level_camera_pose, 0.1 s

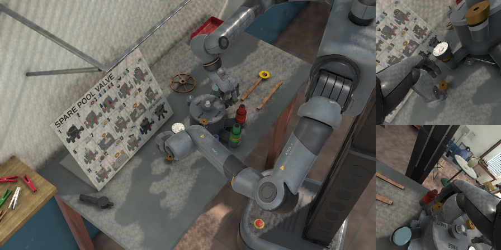R 145 1273 1065, 1 100 0, 71 0 -70, 20, tips 16 29 123, 25 64 124, 6 66 124, -13 40 62. L -55 1364 885, 1 100 0, 47 0 -88, 49, tips 17 -14 123, 27 -79 125, 6 -79 125, -13 -41 66. Camera 1407, 0 80 59, 100 0 0
R536818516501600500571500430020t500500500i500500500m500500500r500500500 L486841471501600500547500412049t500500500i500500500m500500500r500500500

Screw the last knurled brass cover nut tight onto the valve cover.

R537818515501600500542500409004t506539481i499482493m500480491r500500497 L486841471500600500547500412049i500499500m500499499r500500499
